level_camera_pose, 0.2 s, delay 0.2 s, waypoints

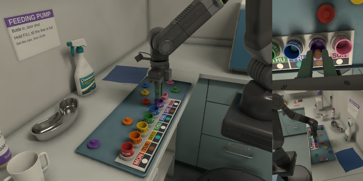R 73 416 701, 0 100 0, 43 0 90, 16. Camera 1371, -2 49 87, 100 5 0
R518604425500600500543500590016

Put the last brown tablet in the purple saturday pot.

R518608425500600499543501590021
